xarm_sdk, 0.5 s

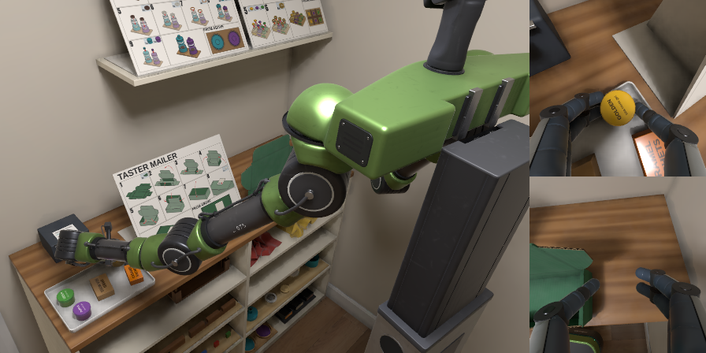R 692 -381 1013, 57 10 -82, 18 -98 0, 49, tips 0 -34 146, 12 33 147, -12 33 146. L 637 470 890, 53 -25 -81, -44 -90 0, 40, tips 0 30 145, 12 -27 146, -12 -27 147. Base. Camera -342 670 1845, 65 -51 -56, -58 -81 6
right.set_servo_cartesian([691.9, -380.6, 1013.1, 179.8, -35.1, 10.2])
right.set_gripper_position(334)
right.move_thumb(0.0, -33.8, 145.6)
right.move_index(11.5, 32.8, 146.9)
right.move_middle(-11.5, 32.9, 146.4)
left.set_servo_cartesian([636.8, 470.4, 889.7, -179.7, -35.7, -26.4])
left.set_gripper_position(267)
left.move_thumb(0.0, 29.5, 145.4)
left.move_index(11.5, -27.1, 146.5)
left.move_middle(-11.5, -27.3, 147.1)
base.move(0.0, 0.0, 0.0)

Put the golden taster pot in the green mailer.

right.set_servo_cartesian([691.8, -380.6, 1013.2, 179.8, -35.0, 10.2])
right.set_gripper_position(336)
right.move_index(11.5, 33.1, 146.9)
right.move_middle(-11.5, 32.6, 146.4)
left.set_servo_cartesian([633.0, 471.1, 926.1, -179.7, -35.7, -22.8])
left.set_gripper_position(137)
left.move_thumb(0.0, 12.8, 140.7)
left.move_index(11.5, -15.5, 143.4)
left.move_middle(-11.5, -14.2, 143.2)
base.move(-0.1, 0.1, 0.0)
